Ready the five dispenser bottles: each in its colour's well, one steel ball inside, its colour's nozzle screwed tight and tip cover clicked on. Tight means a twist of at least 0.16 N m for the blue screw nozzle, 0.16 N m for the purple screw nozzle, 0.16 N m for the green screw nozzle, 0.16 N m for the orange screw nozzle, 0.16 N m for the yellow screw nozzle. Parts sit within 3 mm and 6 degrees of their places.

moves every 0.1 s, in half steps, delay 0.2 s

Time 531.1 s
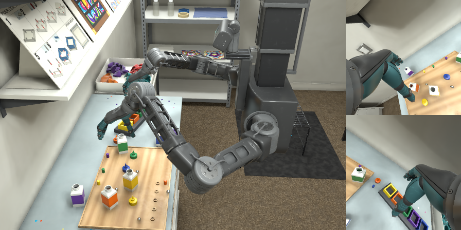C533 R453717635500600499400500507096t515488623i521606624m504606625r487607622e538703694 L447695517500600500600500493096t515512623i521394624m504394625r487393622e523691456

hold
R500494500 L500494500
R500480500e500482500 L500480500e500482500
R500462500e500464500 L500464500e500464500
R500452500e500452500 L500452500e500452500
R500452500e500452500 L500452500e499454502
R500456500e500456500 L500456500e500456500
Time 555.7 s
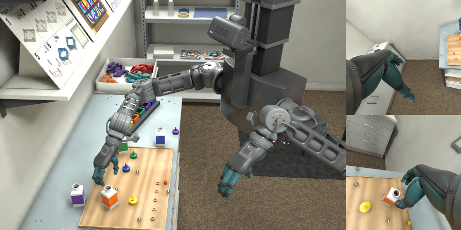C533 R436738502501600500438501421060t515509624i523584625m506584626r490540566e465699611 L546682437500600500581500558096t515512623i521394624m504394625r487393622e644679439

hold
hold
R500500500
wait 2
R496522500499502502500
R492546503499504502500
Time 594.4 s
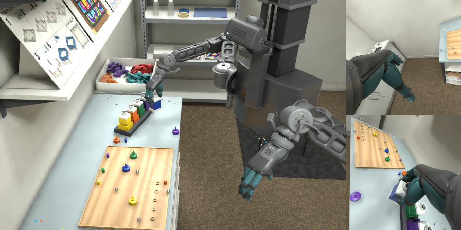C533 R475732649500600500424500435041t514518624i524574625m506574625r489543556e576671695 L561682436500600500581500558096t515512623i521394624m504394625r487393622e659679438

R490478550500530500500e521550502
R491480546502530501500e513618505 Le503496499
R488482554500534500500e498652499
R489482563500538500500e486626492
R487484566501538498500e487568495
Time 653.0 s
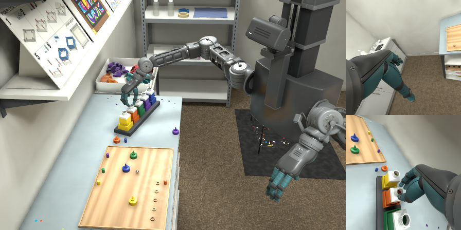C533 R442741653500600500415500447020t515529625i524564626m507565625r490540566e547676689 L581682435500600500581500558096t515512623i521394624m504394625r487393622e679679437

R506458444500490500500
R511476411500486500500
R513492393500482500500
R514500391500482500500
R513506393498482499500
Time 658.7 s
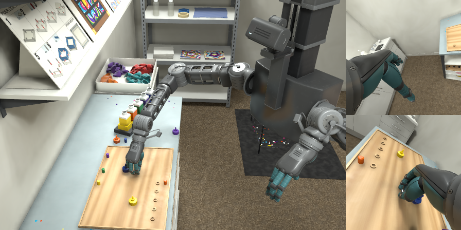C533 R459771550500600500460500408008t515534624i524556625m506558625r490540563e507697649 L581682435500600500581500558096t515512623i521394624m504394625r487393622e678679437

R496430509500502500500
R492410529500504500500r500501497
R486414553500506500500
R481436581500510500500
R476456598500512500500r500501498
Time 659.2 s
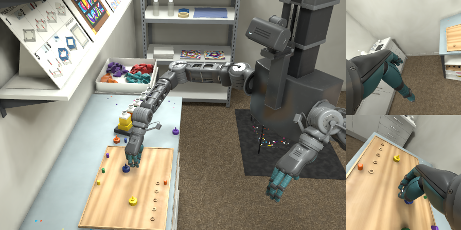C533 R458758552500600500459500409008t515534624i524555626m506558625r490541559e508693653 L581682435500600500581500558096t515512623i521394624m504394625r487393622e678679437

R475466606500512500500
R475470606500512500500
R473470606500512500500
R472470608501512498500
R472470608501514498500
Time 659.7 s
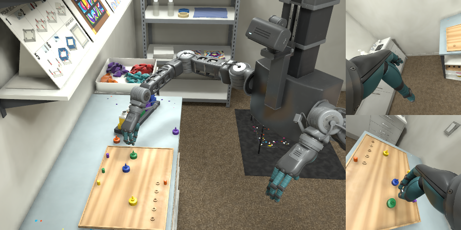C533 R451746577500600500450500413008t515534624i524555626m506558625r490542556e518686668 L581682435500600500581500558096t515512623i521394624m504394625r487393622e678679437

R474470608500514500500
R474470608500512500500
R474472608502512501500
R472476608502514501500
R472480608500514500500
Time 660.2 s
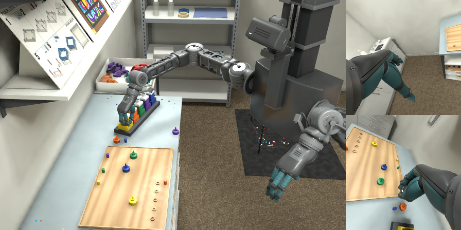C533 R444738605500600500441500419008t515534624i524555626m506558625r490542556e528680679 L581682435500600500581500558096t515512623i521394624m504394625r487393622e678679437

R474484608500512500500e522496516
R477496595500510500500e515502511
R483514567500508500500
R492524535
R496516516502502501500
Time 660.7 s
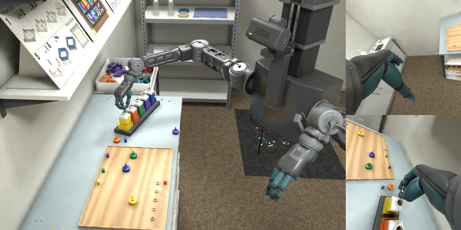C533 R436733632500600500432500426008t515534624i524555626m506558625r490542556e535678683 L581682435500600500581500558096t515512623i521394624m504394625r487393622e678679437

hold
hold
hold
hold
R500502500
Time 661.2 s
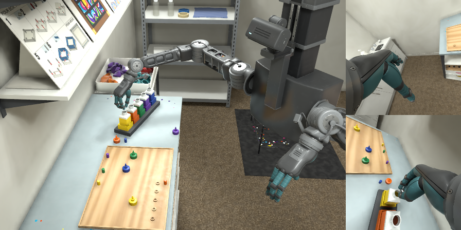C533 R435736637499600500431500428008t515534624i524555626m506558625r490542556e535678683 L581682435500600500581500558096t515512623i521394624m504394625r487393622e678679437

hold
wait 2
R500508500
R501518498499500497500
R501524498
R501522498t500507498i499496498m500497499r500501500
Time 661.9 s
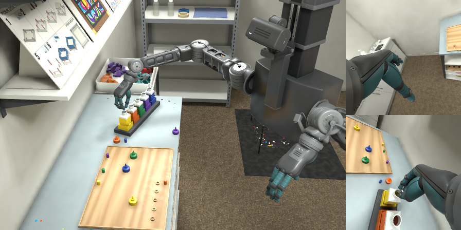C533 R435738637500600500431500428008t515534624i524555626m506558625r490542556e535678683 L581682435500600500581500558096t515512623i521394624m504394625r487393622e678679437

R499514502t500502500i500499500m500499500r500501500
Rt500499500i500501500m500501500r500499500
R500500500t500497500i500503500m500503500r500499500
Rt500495500i500506500m500505500
Rt501495500i500509500m500506500r500499504
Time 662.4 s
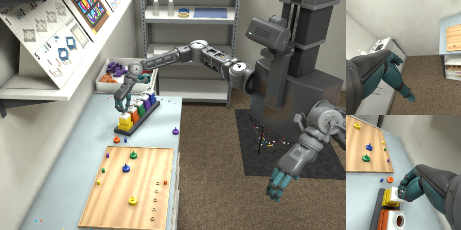C533 R435741636501600500431500428011t514532625i524556626m506559625r490542556e534679683 L581682435500600500581500558096t515512623i521394624m504394625r487393622e678679437

Rt501499500i500507500m500503500r500498506
Ri500503500r500498506
Rr500500506
Rt500501500r500500504
hold
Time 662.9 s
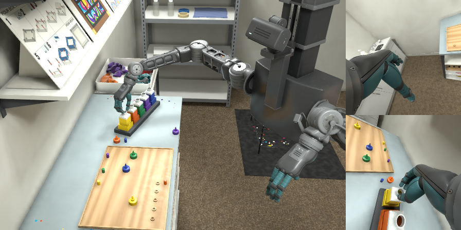C533 R435741636501600500431500428021t515529625i524565626m506564625r490540562e534679683 L581682435500600500581500558096t515512623i521394624m504394625r487393622e678679437

Rr500500501
hold
R500496500
R501476492
R503458477t500495500i500505500m500505500
R507464442500498500500t500485500i500515500m500515500
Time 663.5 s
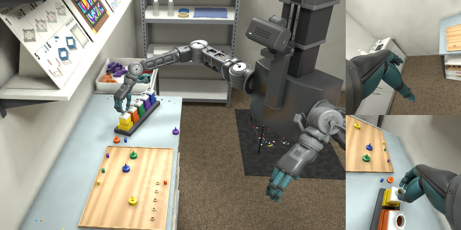C533 R435741636501600500431500428020t515529625i524565626m506564625r490540566e534679683 L581682435500600500581500558096t515512623i521394624m504394625r487393622e678679437

R513484408500494500500
R516502390500492500500
R517510388500494500500
R516514390500494500500
R517516388498494499500
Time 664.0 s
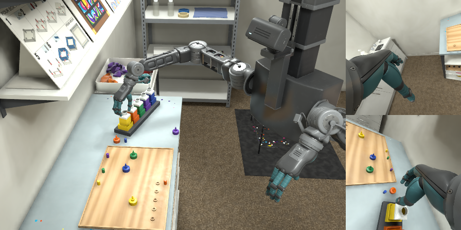C533 R438735620500600500433500426048t515515625i524579626m506579625r490540566e531679681 L581682435500600500581500558096t515512623i521394624m504394625r487393622e678679437

R514516389498494499500
R516516390499492502500
R516518390499492502500
R516518390500494500500e455518453
R514518389500494500500e454516446
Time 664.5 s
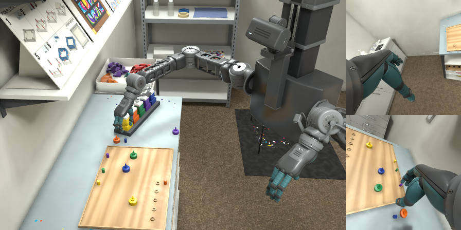C533 R443739591500600500437500422050t515514625i524579626m506579625r490540566e521684673 L581682435500600500581500558096t515512623i521394624m504394625r487393622e678679437

R514516389500494500500e455516442
R516518390500494500500e456518436
R516516390499494502500
R515518391499494502500
R515520391500494500500
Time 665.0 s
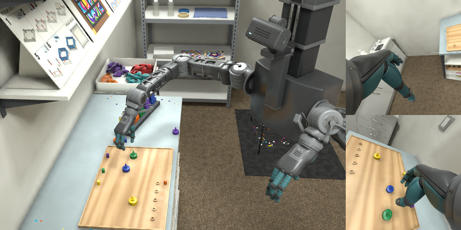C533 R447744562501600500442500419050t515514625i524579626m506579625r490540566e510688658 L581682435500600500581500558096t515512623i521394624m504394625r487393622e678679437

R516518390500494500500
R516516390500494500500
R516516390500494500500e476514412
R516518390499494502500e480508409
R515518391499492502500
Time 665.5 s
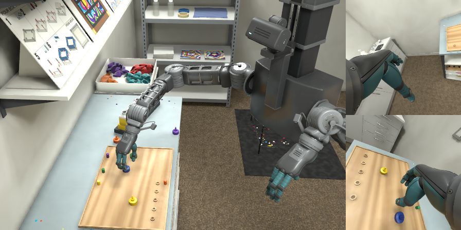C533 R452748534501600500446500416050t515514625i524579626m506579625r490540566e501694637 L581682435500600500581500558096t515512623i521394624m504394625r487393622e678679437

R515522398
R511528422500496500500
R508534451
R502524479499498502500
R500512494
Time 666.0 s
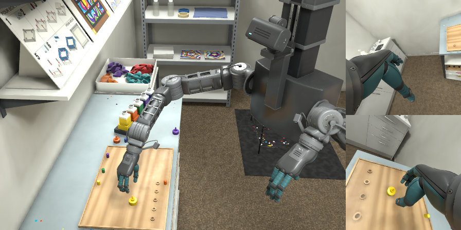C533 R456754507501600500451501413050t515514625i524579626m506579625r490540566e499697614 L581682435500600500581500558096t515512623i521394624m504394625r487393622e678679437

hold
R500502500
hold
hold
hold
R505514498
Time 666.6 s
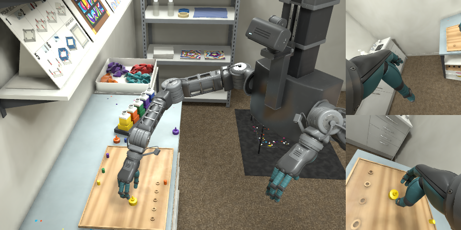C533 R457758505500600500452500412050t515514625i524579626m506579625r490540566e499699611 L581682435500600500581500558096t515512623i521394624m504394625r487393622e678679437

R510532496
R510544496
R503544497
R500540500
R502534501t500507500i500493500m500494500
R500522500t500513500i500487500m500488500
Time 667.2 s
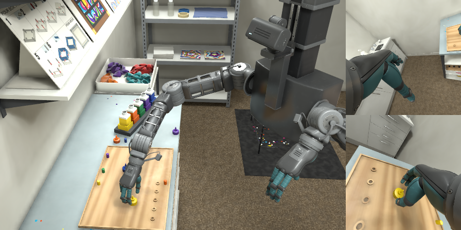C533 R458765504500600500451500413050t515514625i524579626m506579625r490540566e500702610 L581682435500600500581500558096t515512623i521394624m504394625r487393622e678679437

Rt500513500i500487500m500488500
R500502500t500512500i499487500m500488500
R500500500t500499500i499495500m500500499
Rt500508497i499496498m500497498
Rt501518495i499494497m500494497r500500497
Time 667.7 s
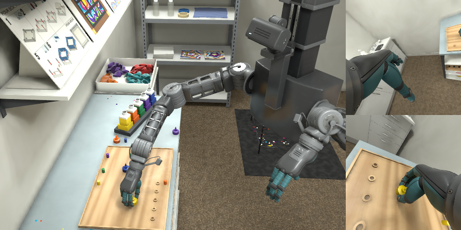C533 R458770504500600500452500412028t515524625i524567626m506568626r490540566e501705609 L581682435500600500581500558096t515512623i521394624m504394625r487393622e678679437

hold
Ri499492498m500492498r500500497
Rr500500497
hold
Rr500500497
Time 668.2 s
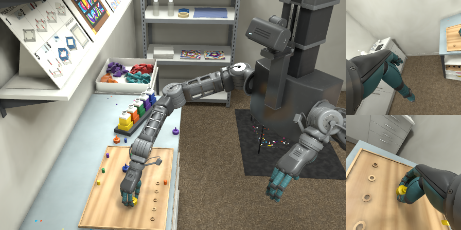C533 R458770504500600500452500413027t515526624i524566626m506568625r490540563e501705609 L581682435500600500581500558096t515512623i521394624m504394625r487393622e678679437

hold
R499496502t502516496r500501497
R499476508500498500500e495484511
R497452523500496500500e492472529
R490446554500492500500r500501499
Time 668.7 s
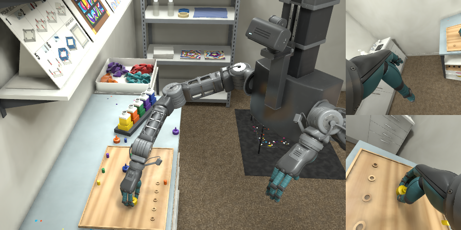C533 R458770504500600500452500413027t515525624i524566626m507568626r490541558e501705609 L581682435500600500581500558096t515512623i521394624m504394625r487393622e678679437

R485454587501486498500
R483464608501484498500t502517496m499492497r500501499
R484468610499482497500t502519494i498490497m499491496r500501499
R484472610500482500500t502521494i498489497m499490496
R484472610500482500500t502522493m500490496
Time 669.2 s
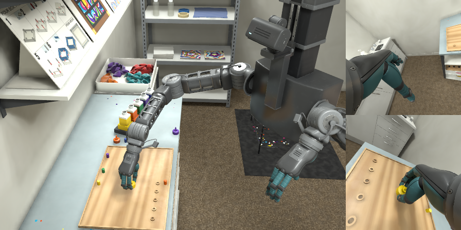C533 R455758520500600500459500409027t515525625i524566626m506568625r490542556e500699625 L581682435500600500581500558096t515512623i521394624m504394625r487393622e678679437

R482472610501482498500e524478577
R481474611501482498500e523476568
R482472610501482498500
R484474610501482498500
R482474610500482500500
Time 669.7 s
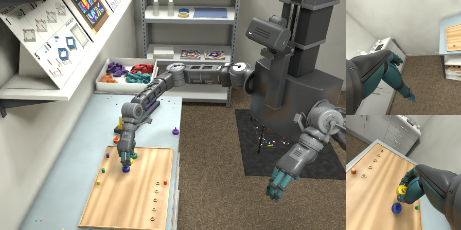C533 R450751549500600500475500403026t516526624i524566626m506568625r490543556e505694647 L581682435500600500581500558096t515512623i521394624m504394625r487393622e679679437

R481474611500482500500
R483474612501482498500
R483474612501482498500
R482472610502482501500
R482474610502482501500
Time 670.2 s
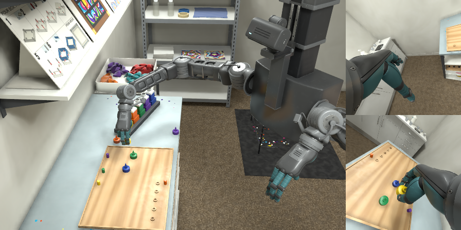C533 R445744578500600500491500400026t516526624i524566626m506568625r490543556e512690660 L581682435500600500581500558096t515512623i521394624m504394625r487393622e679679437

R482474610501482498500
R482474610501482498500t501521494
R484476610501482498500
R483480612502482501500
R483486612502482501500
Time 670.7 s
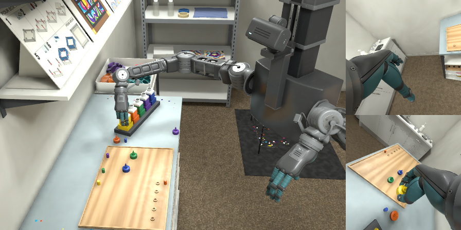C533 R440737606500600500507500400026t516526624i524566626m506568625r490543556e516687666 L581682435500600500581500558096t515512623i521394624m504394625r487393622e679679437

R483492606503482499500e485496483
R487510581501486498500e481496479
R491522553500492500500e485504483
R496522524502496501500
R499512508
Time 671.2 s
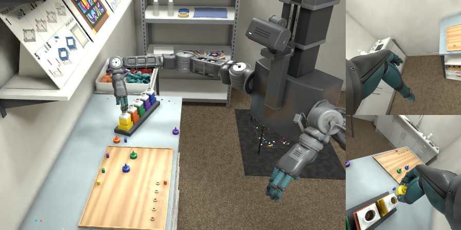C533 R436734633500600499523499403026t515526624i524566626m506568625r490543556e514686664 L581682435500600500581500558096t515512623i521394624m504394625r487393622e678679437

R497502501
hold
hold
hold
hold
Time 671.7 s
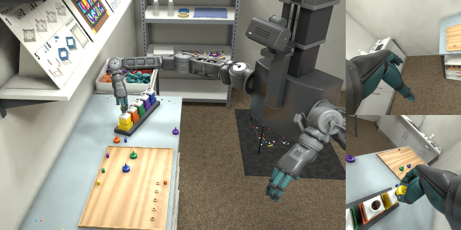C533 R435737636500600500524500403026t515526624i524566626m506568625r490543556e513687663 L581682435500600500581500558096t515512623i521394624m504394625r487393622e679679437

R501514503498500499500
R503528503496500500500
R503532503
R502524501
R500514500
hold
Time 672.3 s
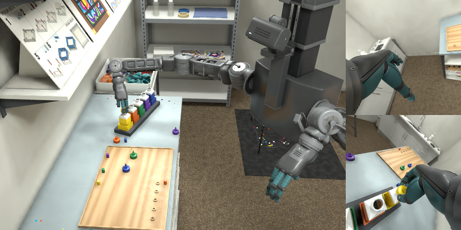C533 R435742637500600498524498403026t515526624i524566626m506568625r490543556e513688663 L581682435500600500581500558096t515512623i521394624m504394625r487393622e679679437

hold
R500504500499544497500t500521494
R500504500499590497500
R503504503499612497500
R502504501499610497500
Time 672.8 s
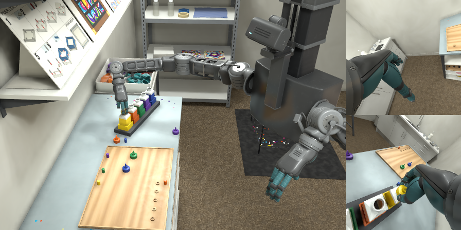C533 R435743637500600498514498401026t515526624i524566626m506568625r490543556e515688666 L581682435500600500581500558096t515512623i521394624m504394625r487393622e679679437

R502504501498598499500
R504504502498584499500
R504504502500574500500t504521494m500489497
R502504501500570500500e523476512
R502504501498568499500
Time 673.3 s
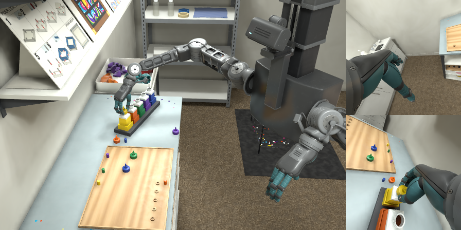C533 R435743637500600498432499427026t513526624i524566626m506569625r490543556e533675682 L581682435500600500581500558096t515512623i521394624m504394625r487393622e679679437

R502504501499566497500
R502504501501566498500
R502506501501568498500
R502506501501572498500
R502506501501580498500
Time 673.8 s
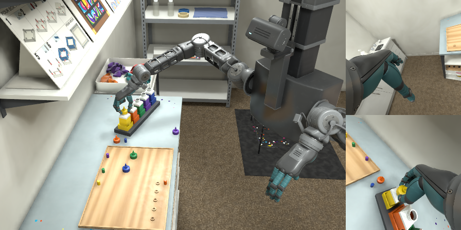C533 R435743637500600498402500478026t514526624i524566626m506569625r490543556e537670684 L581682435500600500581500558096t515512623i521394624m504394625r487393622e678679437

R503506499499594497500
R502506501499608497500
R503506499502614496500
R503506499502614496500t504521494
R503506499502614496500
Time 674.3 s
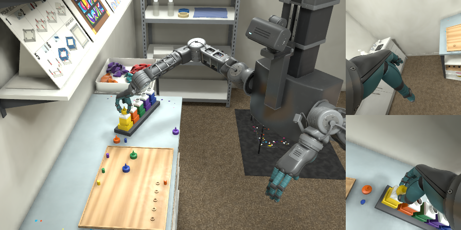C533 R435743637499600497415501552026t514526624i524566626m506568625r490543556e529677679 L581682435500600500581500558096t515512623i521394624m504394625r487393622e678679437

R504506500502598496500e442554432
R505506498502556496500
hold
hold
hold
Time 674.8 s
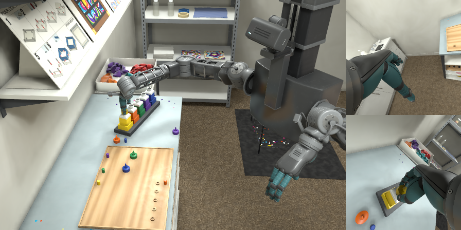C533 R435743637499600498482502598026t515526624i524566626m506568625r490543556e515692665 L581682435500600500581500558096t515512623i521394624m504394625r487393622e678679437

R503502499500500500500
hold
hold
R500502500
R500500500
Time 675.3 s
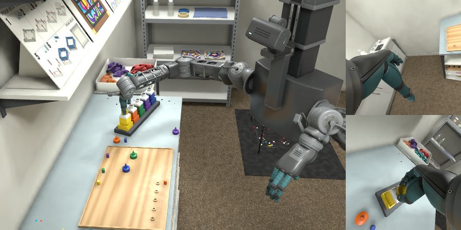C533 R435743637499600499483501599026t516526624i524566626m506568625r490543556e515692665 L581682435500600500581500558096t515512623i521394624m504394625r487393622e678679437

hold
hold
hold
R501504498t502517495i499491497m499491497
R501506498t501507499i500496499m500497499
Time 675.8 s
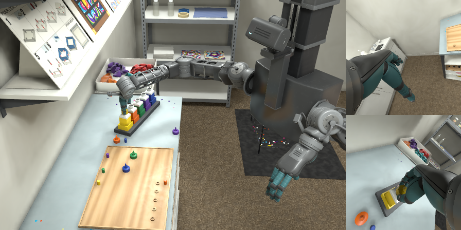C533 R435743637499600499483501599026t516526624i524566626m506568625r490543556e515692664 L581682435500600500581500558096t515512623i521394624m504394625r487393622e678679437

R501506498498498499500t500499500i500501500m500501500
R503504499t500497500i499503500m500503500
R503504499500494500500t500496500i499505500m500505500
R502502501500486500500t499489500i500514500m500512500r500498504
R500500500500450500500i500512500m500509500r500499505
